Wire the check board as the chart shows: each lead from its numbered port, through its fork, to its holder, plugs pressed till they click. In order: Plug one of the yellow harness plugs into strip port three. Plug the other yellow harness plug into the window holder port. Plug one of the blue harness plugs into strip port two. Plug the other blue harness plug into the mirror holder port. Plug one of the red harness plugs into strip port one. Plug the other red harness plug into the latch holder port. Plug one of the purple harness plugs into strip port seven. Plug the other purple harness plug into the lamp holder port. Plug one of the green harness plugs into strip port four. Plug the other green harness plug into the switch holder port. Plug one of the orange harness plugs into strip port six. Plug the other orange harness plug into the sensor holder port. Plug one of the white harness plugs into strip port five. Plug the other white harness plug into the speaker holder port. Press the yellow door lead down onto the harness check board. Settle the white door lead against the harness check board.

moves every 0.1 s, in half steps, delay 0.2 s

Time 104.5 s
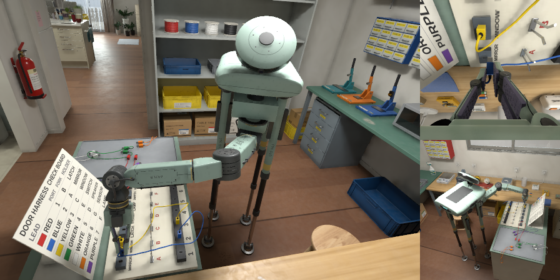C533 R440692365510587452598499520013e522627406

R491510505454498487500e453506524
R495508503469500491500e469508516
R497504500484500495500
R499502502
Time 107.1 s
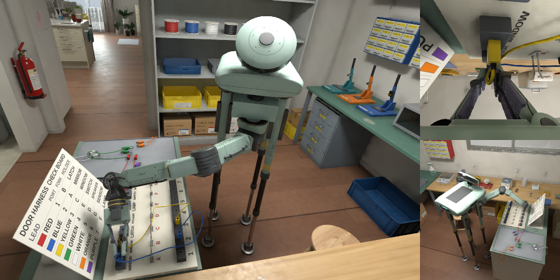C533 R437699366524555420596500529013e506633414

hold
R502510501504506501500
R502508501506512499500
R502502501506516499500
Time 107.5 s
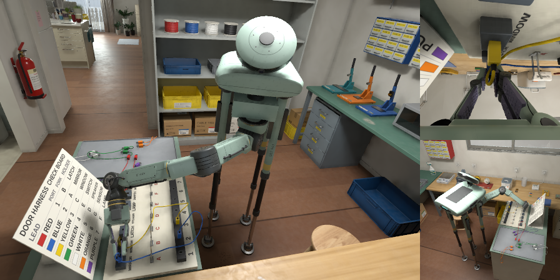C533 R437699366523555420596500528013e507633414

R503502502503516500500
R503506502
R502510501
R500512503
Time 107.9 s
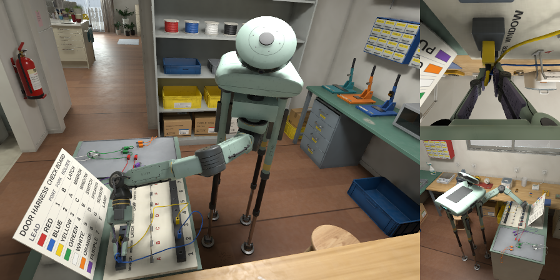C533 R438699366515556418598501519013e511630411

hold
hold
R502518501
R502522501
R500528500506502499500
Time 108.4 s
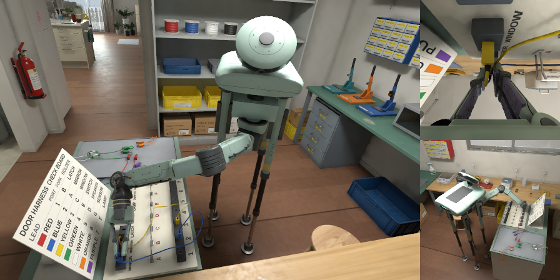C533 R438700366515555418598500519013e511630412

R501534498
hold
hold
R502512501
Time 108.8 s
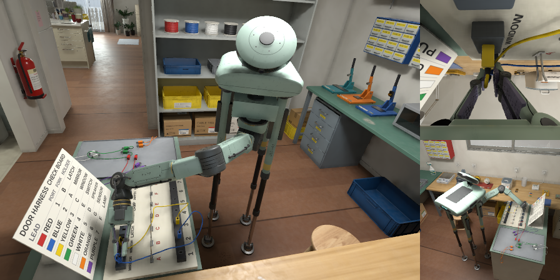C533 R438701366515555418598500518013e511631411

R502504501506500499514
R502502501
hold
hold
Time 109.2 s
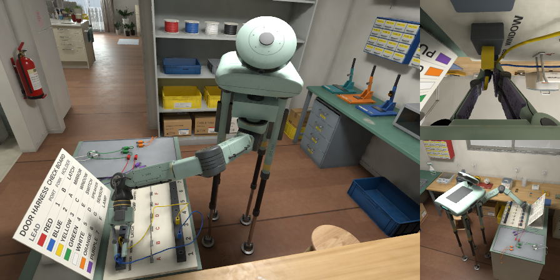C533 R438701366515556418598500518015e511631411

R500500500
hold
hold
hold
hold
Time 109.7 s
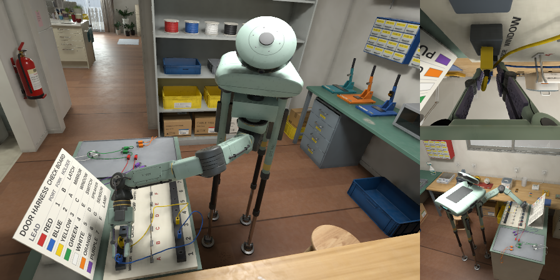C533 R438701366515557419598500518027e511630411

hold
R499486507
R498470516
R496446518
R498430512503500500500
R500420503518500504500
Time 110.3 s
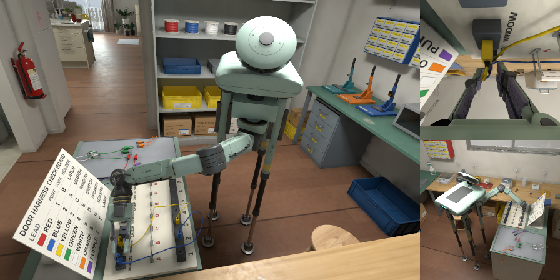C533 R437695369515557419598500518027e512627412

R500424497536500506500
R501442493549498508500
R501460493555498511500
R502470491557500512500
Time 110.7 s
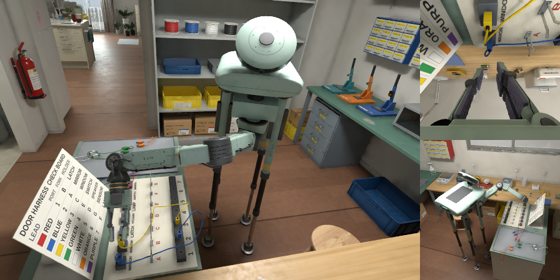C533 R437680369513574434598499518027e518619411

R502474494551500510500
R501480496538500507500
R498488499523500506500
R501494498513500503500
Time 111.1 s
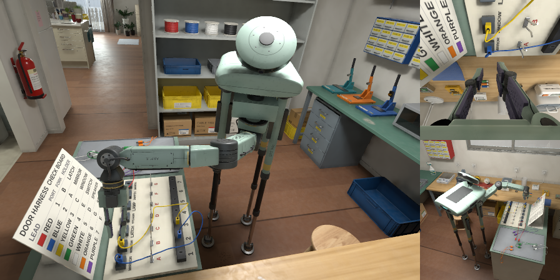C533 R437674368507593464598500518027e521621409

R501498498
hold
hold
B504501500
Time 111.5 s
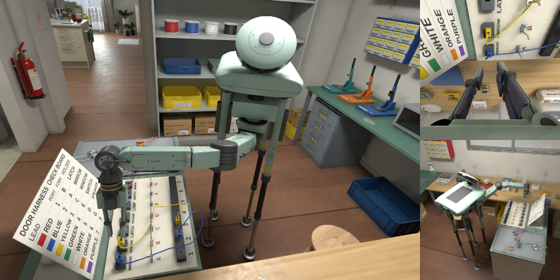C533 R438673367506595470598500518027e521621408

B516503499
B530505498
B539506497
B536505497
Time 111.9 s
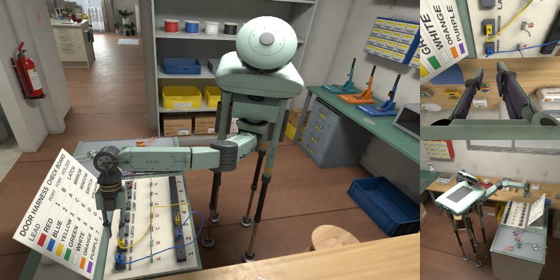C533 R437673362506595469598500518027e521621403

B521503498
hold
hold
hold
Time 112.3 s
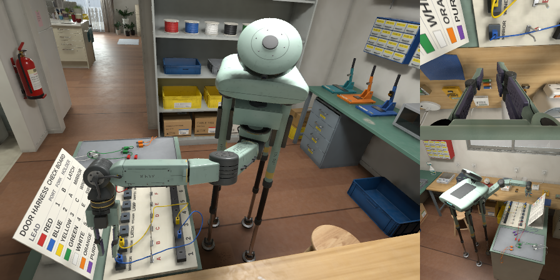C533 R437674352506595470598500517027e521621392

hold
hold
hold
hold
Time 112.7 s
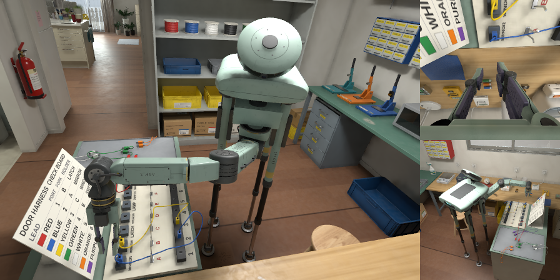C533 R437673353506595469598500517027e521621393

hold
R497500513500490500500
R495500532498478499500
R490500558498464499500
R487502581500450500500
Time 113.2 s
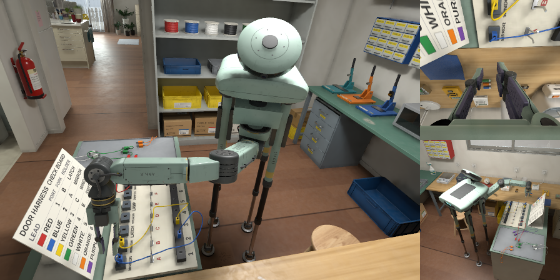C533 R436673354507595470598500522027e519621394

R486506598503440502500
R484510610509436505500
R479512616511438509500
R477512622513436513500
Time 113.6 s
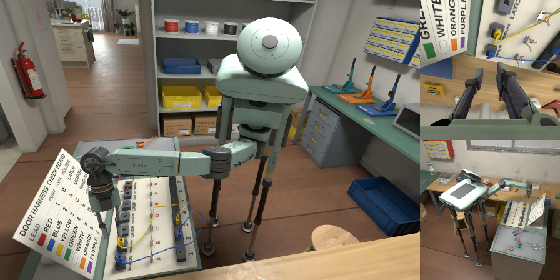C533 R434674372516595475583500556027e513621398

R480512619512436514500
R480512619510438513500
R478512621508436512500
R478512621506436512500
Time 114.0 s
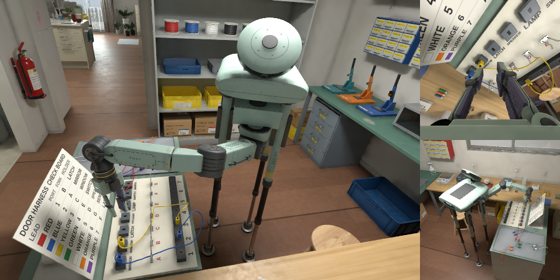C533 R430677398516598490549501587027e510621399

R477512622504434508500
R477512622502434504500
R477512622501434498500
R480512622502434494500
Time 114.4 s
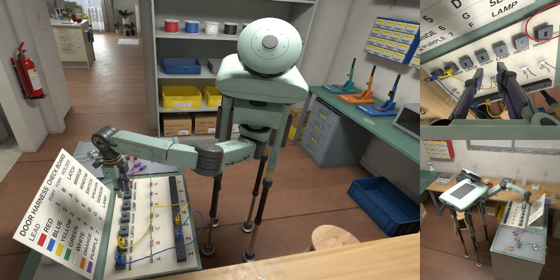C533 R425679423511599499504500600027e505621403

R481512620505434491500
R481512618507436488500
R481510615510438485500
R479510616514438483500
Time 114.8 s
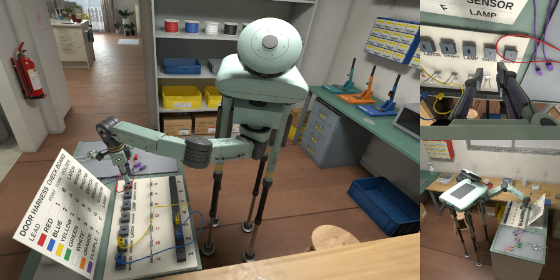C533 R421682449515599507458500591027e495621413

R480512612516438482500
R481512608520438485500
R481510610523438487500
R480510612524440489500
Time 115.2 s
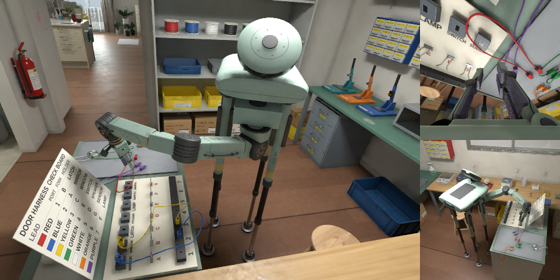C533 R417684473520595524423500563027e487626421

R479516613525440491500e493514505
R478526608522440495500
R480540599518444499500
R485550580514454501500
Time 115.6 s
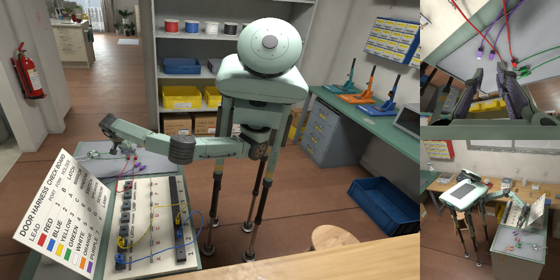C533 R413687497512588547403500524027e484629424

R490548558509466502500
R493536535503478502500
R496518515
R498506503502498501500
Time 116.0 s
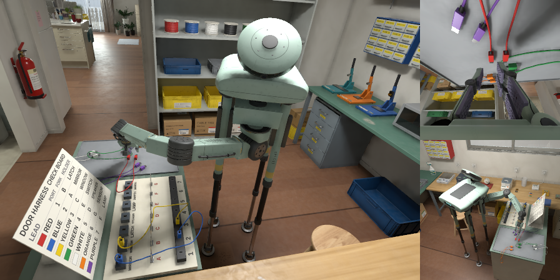C533 R410697512497584555400500494027e483631425

hold
hold
R502514501
R502530501497498500500
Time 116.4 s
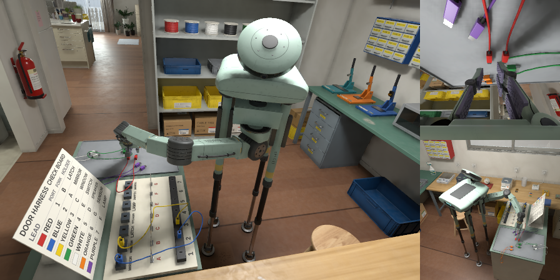C533 R410698513495583555400500492027e483632425

R503542502
R500540503
R502538501
R500528500
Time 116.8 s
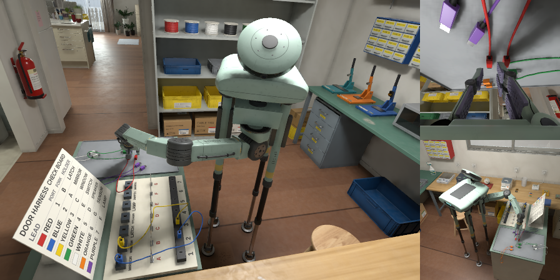C533 R410704514495584554400500491027e482634425

R501516498
hold
hold
R500500500500500500473
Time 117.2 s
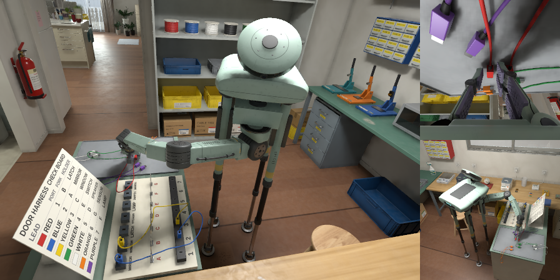C533 R410709514495584554400499491027e482636425

hold
hold
hold
hold
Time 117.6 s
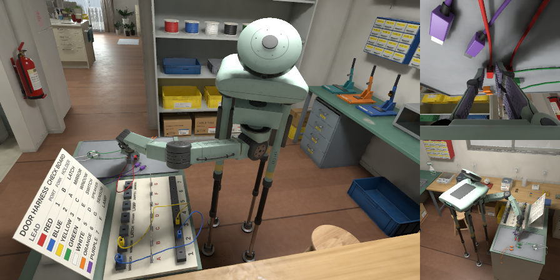C533 R410709514495584554400499491015e482636425

hold
hold
hold
hold
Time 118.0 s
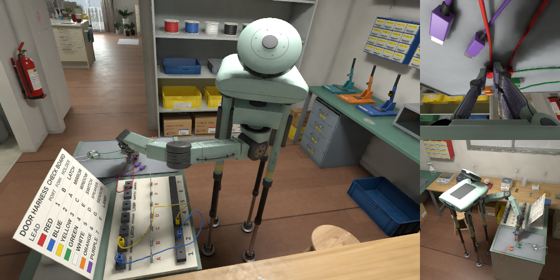C533 R410709514495584554400499491013e482636425

hold
R500484500
R500464500497504500500
R500438500492518504500
R503420502487532507500
R506412502480546512500
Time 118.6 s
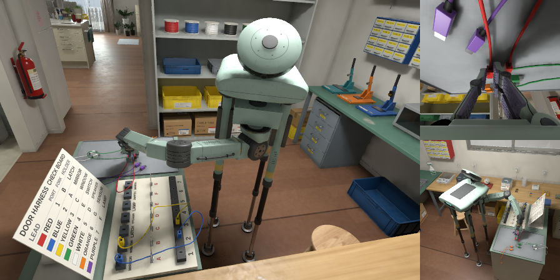C533 R410704514496585553400499493013e482633426

R508414503476554514500
R506412502475558519500
R506412502477558523500
R506408502479558524500e500464533
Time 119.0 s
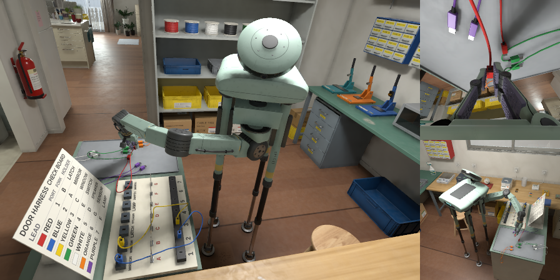C533 R411686514503591541404491528013e480622435

R508408503480558522500e496478530
R506408502478558521500e495482532
R506406505477558523500e493484535
R506404505474558523500e496478540
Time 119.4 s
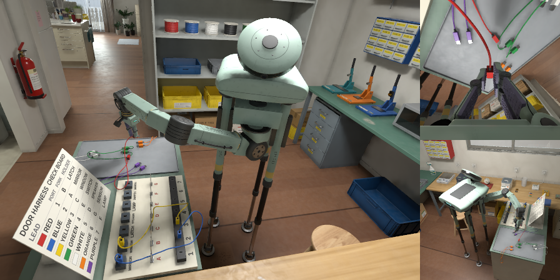C533 R413667514501597525427483566013e480616441

R506406505473554522500e505462542
R508406506471554523500
R508406506470554525500e514456534
R508410506470552528500e515464527
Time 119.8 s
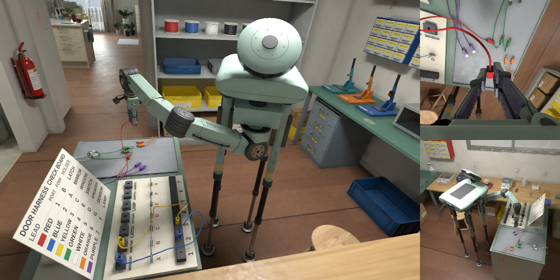C533 R414647515492599508462489592013e481609449

R507412508470552528500e512472520
R507414508471552530500e514474508
R507418508472550532500e513480500
R505420507475550534500e514484488
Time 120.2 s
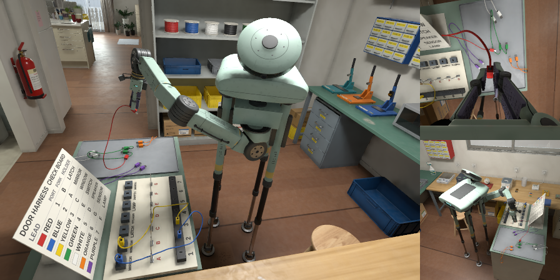C533 R416627517472596494501506600013e484602453

R507420508479550537500e512492479
R507420508481550536500e509498469
R505420509484552536500e503510464
R505424509488554534500e501518460
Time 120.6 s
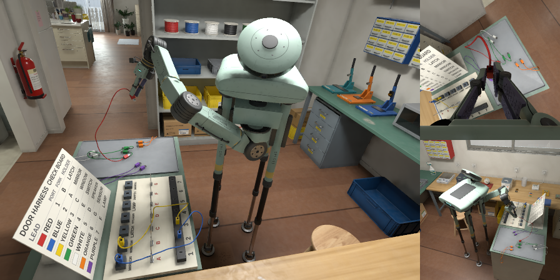C533 R417610518446584494533527590013e486600449

R508428509490554535500e504520457
R516426512490556533500e495530465
R523430516488556528500e492530471
R534436519482558526500e499518476
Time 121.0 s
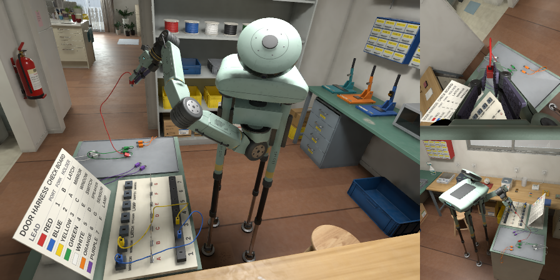C533 R419594520428568512555546570013e486604441

R545446523479556524500
R562456528472552519500
R573468530466544517500
R582478532465534518500
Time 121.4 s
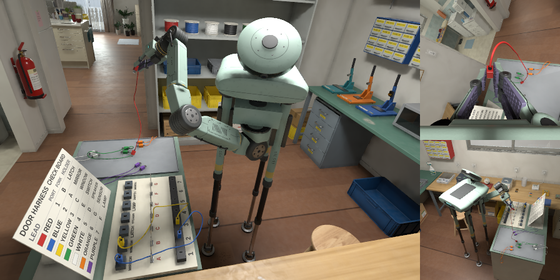C533 R427581524426558534567565536013e487605438

R585486531465528521500e515472510
R582490532468524521500e513476510
R578490531473522522500e511478509
R563492524481516521500e500492513
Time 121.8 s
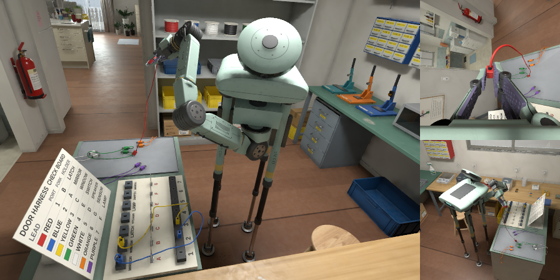C533 R445577531426556538561579501013e490600439

R543494516488510516500e488506518
R523498510494506508500e488508516
hold
hold
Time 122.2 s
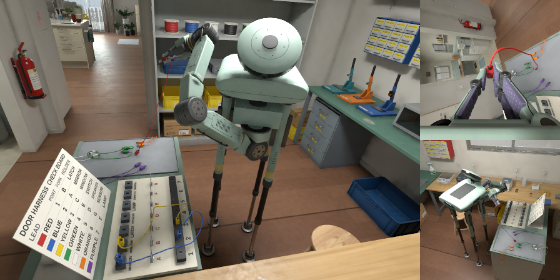C533 R457575535423551539549586485013e489599442

hold
hold
hold
hold
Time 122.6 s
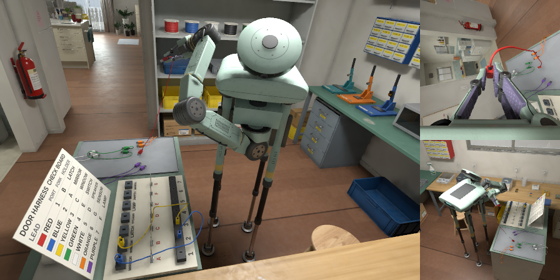C533 R457575536423551539549586485013e489599442

hold
hold
hold
hold
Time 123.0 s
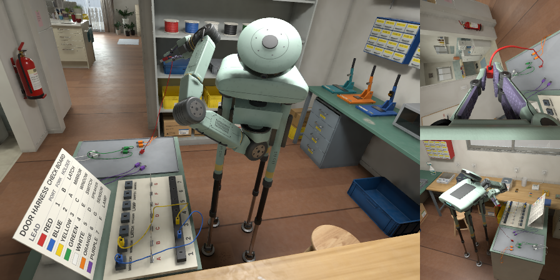C533 R457575536423551539549586485013e489599442

hold
hold
hold
hold
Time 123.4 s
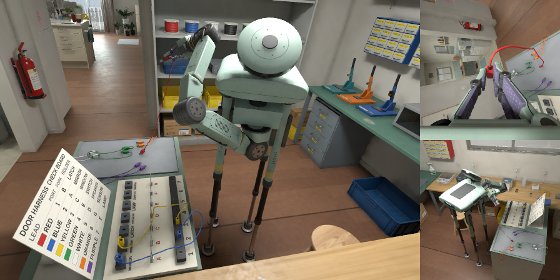C533 R457575536423551539549586485013e489599442

hold
hold
hold
hold
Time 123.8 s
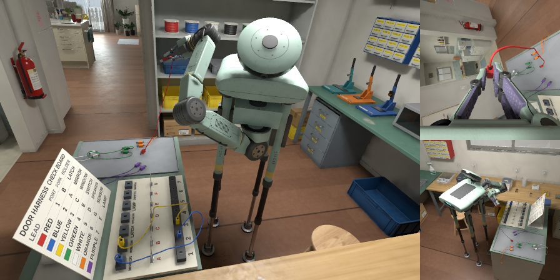C533 R457575536423551539549586485013e489599442

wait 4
R504510485502502494500
R510522467506506487500
R515540443510512477500
R521554422516516470500
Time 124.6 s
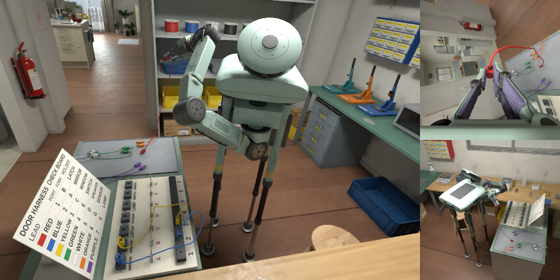C533 R458577534425552540551585485013e488602439

R525564407521516463500e500596410
R528570400524516460500e522598395
R535570395528516458500e536608393
R541566397531514461500e533624414
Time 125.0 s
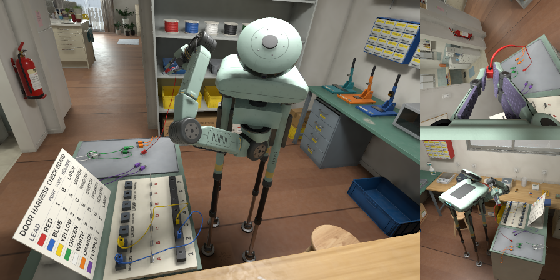C533 R462588517442561555567574489013e489621421

R551562397530510465500e535628430
R558558398528506468500e540624443
R569550399525504471500e548614452
R577542406521502476500
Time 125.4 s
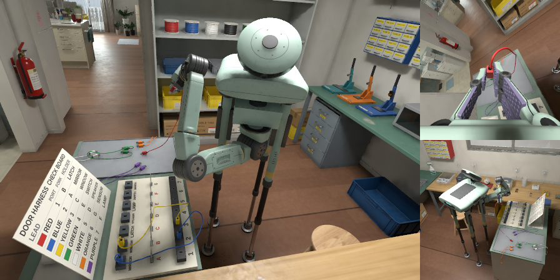C533 R471602495463559572583556497013e497648405

R585536409516500480500
R591530414514498483500e586558453
R600526416510498485500e602548448
R605520420507498488500
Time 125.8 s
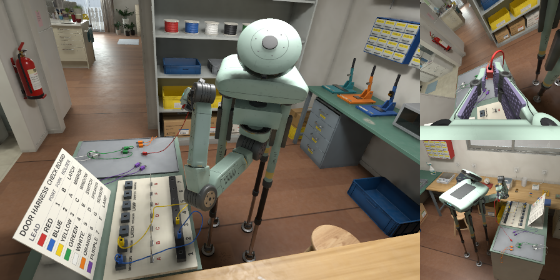C533 R488610475472552581591542505013e511665395

R606514424503498490500
R604514424502498491500
R597520419500496490500e607526475
R586532410499496489500e626530480
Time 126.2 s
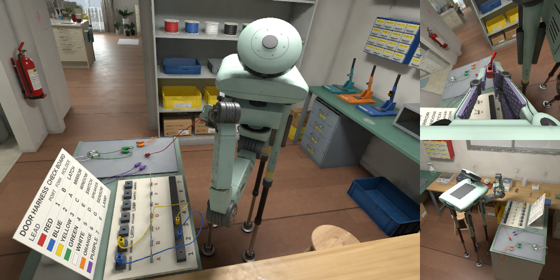C533 R509614459473550582593535510013e531673387

R560546402494494488500e637532488
R527560399493494487500e635528500
R494572395488494486500e633514506
R469576404487494487500e633486509
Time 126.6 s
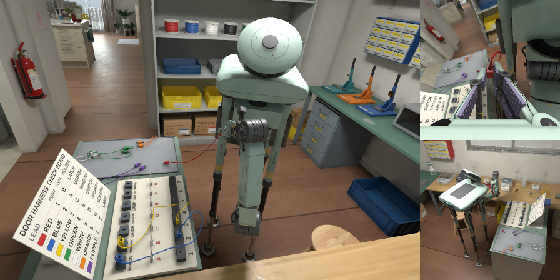C533 R524622439473553580595528513013e558680385

R455580406486492486500e628464509
R452584406486492486500e601454508
R451582407484492488500e562450503
R446582407484492488500e547438499
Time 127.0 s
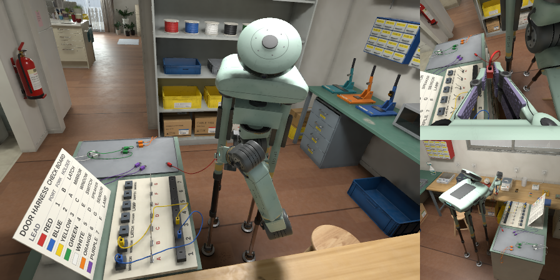C533 R518638419476561576597519515013e582675386

R447580409484492488500e535422495
R448580408483494486500e522410492
R448582408483494486500e509404492
R448582408484494488500
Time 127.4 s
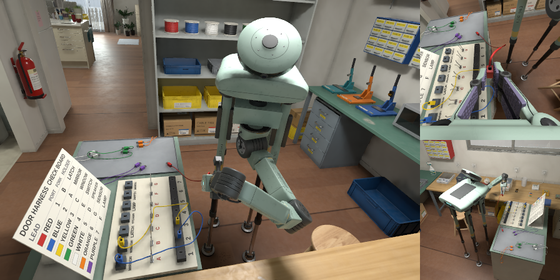C533 R507656400480570569598511517013e589661385

R450588409484494488500e470412489
R453592417486496489500e463434489
R463592427486494489500
R467592446488496493500
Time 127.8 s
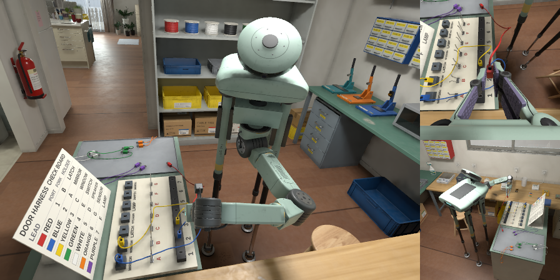C533 R497674381485577562598503519013e583646383

R477574464491498495500
R488550480
R495526491
R497510498498500499500
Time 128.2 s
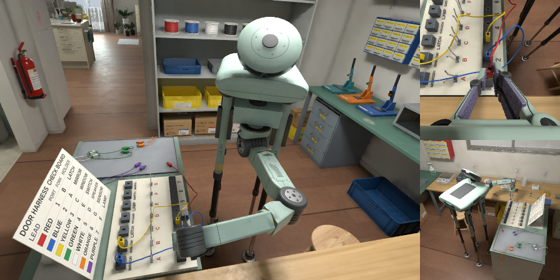C533 R491690371488581557598500521013e576650381

hold
hold
hold
hold
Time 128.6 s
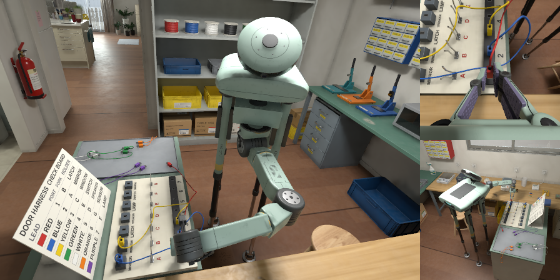C533 R491692371488582556598499521013e576651381

hold
hold
R501504498509500502500
R501508496518500504500
